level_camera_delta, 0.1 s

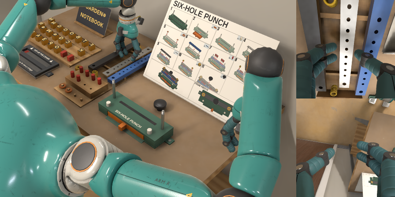R 230 696 665, 0 100 0, -86 0 51, 40, tips 0 -29 146, 12 28 146, -12 28 146. L -70 863 1306, 0 100 0, 73 0 -68, 31, tips 0 25 145, 12 -24 147, -12 -24 147. Base. Camera 909, 0 64 77, 100 -1 0

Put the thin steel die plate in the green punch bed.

R500500500500500500501t500500500i500500500m500500500 L500505500500500500501t500500500i500500500m500500500 B500500500
